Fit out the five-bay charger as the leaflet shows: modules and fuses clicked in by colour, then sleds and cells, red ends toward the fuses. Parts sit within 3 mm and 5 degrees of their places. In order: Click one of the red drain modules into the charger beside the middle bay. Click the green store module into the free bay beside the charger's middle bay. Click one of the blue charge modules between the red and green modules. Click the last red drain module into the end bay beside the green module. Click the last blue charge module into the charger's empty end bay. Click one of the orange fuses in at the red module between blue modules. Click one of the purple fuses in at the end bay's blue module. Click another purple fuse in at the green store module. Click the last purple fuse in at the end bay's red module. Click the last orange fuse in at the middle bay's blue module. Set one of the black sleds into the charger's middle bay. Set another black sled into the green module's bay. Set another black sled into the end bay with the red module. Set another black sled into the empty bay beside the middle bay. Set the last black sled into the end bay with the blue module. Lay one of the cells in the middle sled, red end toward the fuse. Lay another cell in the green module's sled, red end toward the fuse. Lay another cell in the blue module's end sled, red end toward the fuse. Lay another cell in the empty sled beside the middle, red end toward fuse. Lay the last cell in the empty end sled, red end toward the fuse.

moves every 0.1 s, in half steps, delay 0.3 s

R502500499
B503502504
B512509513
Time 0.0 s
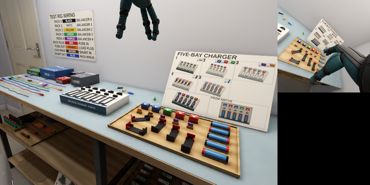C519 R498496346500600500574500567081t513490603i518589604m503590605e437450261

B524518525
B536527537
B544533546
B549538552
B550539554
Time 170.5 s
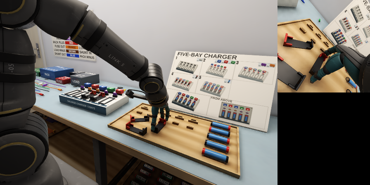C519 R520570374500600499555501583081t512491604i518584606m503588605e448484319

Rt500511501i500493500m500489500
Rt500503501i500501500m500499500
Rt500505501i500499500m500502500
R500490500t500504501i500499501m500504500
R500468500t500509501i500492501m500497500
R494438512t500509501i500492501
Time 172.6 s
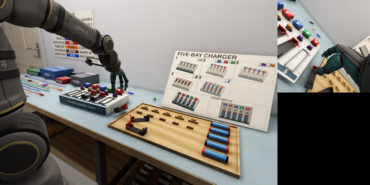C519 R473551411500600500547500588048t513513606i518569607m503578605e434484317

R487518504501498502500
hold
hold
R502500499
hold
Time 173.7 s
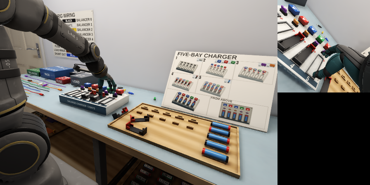C519 R465557413500600500545500589063t512502605i518577605m503578605e435484318

R545510456475506457500
R548518452474506455500
R545528456473506453500
R540540458473506453500
R530544470475506459500
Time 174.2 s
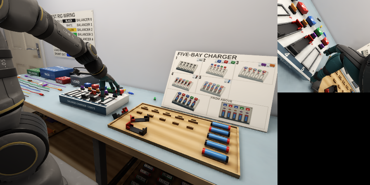C519 R471558407519597489548501588081t512490603i518586605m503589606e431484318

R518542482481504465500
R511528495489502477500
hold
hold
hold
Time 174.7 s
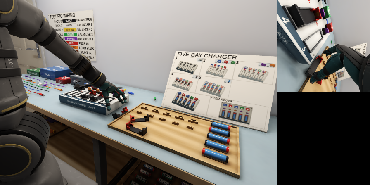C519 R478565400544585472552502585081t512490603i518586605m503589605e437484322

hold
hold
R505506497502500504500
R509512496501502506500
R514518493
R514520493
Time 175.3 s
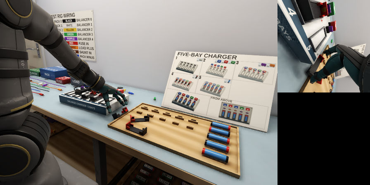C519 R479566400547583471552501585081t512490603i518586605m503589605e439484323

R513518494
R509514496
hold
R504504498
hold
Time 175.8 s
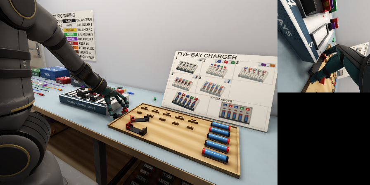C519 R481570399545585471553502585081t512490603i518586605m503589605e441484324

hold
hold
Rt500504501i500496500m500495500
Rt500510501i500491500m500489500
Rt500508501m500489500
Rt500501500i500498499m500496500
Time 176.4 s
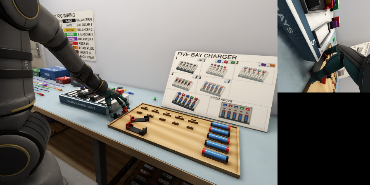C519 R481570398545585471553502585081t512491604i518585605m503588605e442484324

Rt500502501i500504500m500501500
Rt500509502i500499501m500499500
Rt500517502i500493501m500496500
Rt501518501i500489501m500493500
R502490499
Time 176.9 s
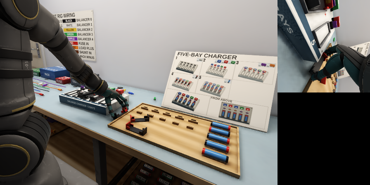C519 R481570398545585471553502585073t513496605i518583606m503581605e442484324

R502472499m500492500
R499450503503500505500t500515501
R495432507509498514500
R484430517516496523500
R472438529522494532500
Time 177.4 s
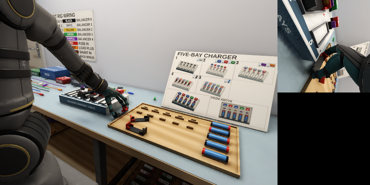C519 R481567398544585471553502585070t513499605i518581606m503581605e438484323

R462454541525492539500
R454470547526492541500
R451484550527494542500
R449494551525494543500
R456500546524494540500
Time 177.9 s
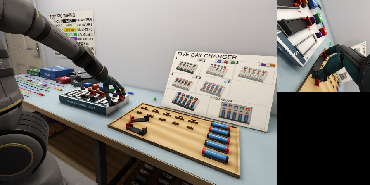C519 R475557404527595483549501587070t513499605i518581606m503581606e430485317

R464504540519494535500
R474506528515496526500
hold
R493502508
hold
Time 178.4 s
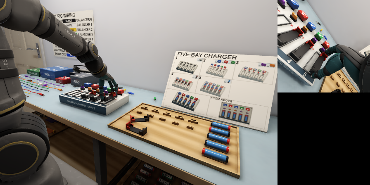C519 R466557413503600498546500589070t513499605i518581606m503581606e434484318

hold
hold
R502504499496502500500
R503510501493504499500
R503512501
R503514501
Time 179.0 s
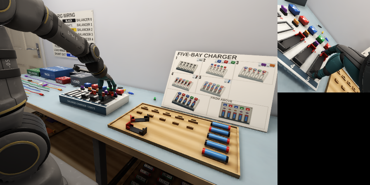C519 R465558414500600500546500589070t513499605i518581606m503581606e435484318

R502514499t499515501
R502514499
hold
hold
hold
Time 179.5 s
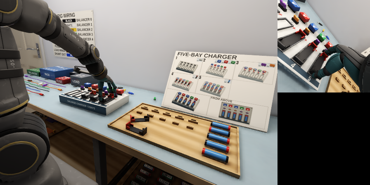C519 R465560413501600497547502588070t512499605i518581606m503581605e436484320

R502502499
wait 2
Rt500511501i500493501m500494500
R501500502t500504500i500498500m500498500
Rt500499500i500501500m500501500
Rt500499500i500501500
R502498499t500498500i500502500m500502500
Rt500498500i500502500m500503500
R502492499t500496499i500505499m500506500
